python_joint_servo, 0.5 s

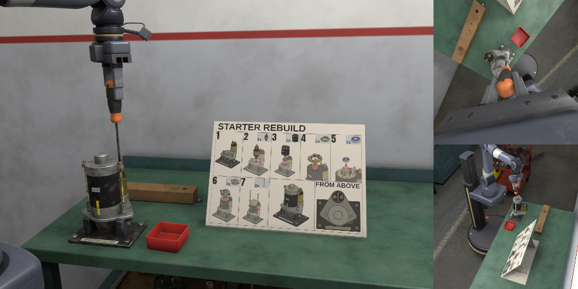R joints 15 11 78 0 91 -168, 424 -99 376, 0 0 -100, -45 -89 0, 32. Torso joints 509. Camera -300 -674 495, 88 38 -27, 39 -92 -2
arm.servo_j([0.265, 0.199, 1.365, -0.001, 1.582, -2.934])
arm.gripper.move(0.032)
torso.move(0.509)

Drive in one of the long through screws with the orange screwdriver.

arm.servo_j([0.271, 0.201, 1.373, 0.000, 1.573, -2.402])
arm.gripper.move(0.023)
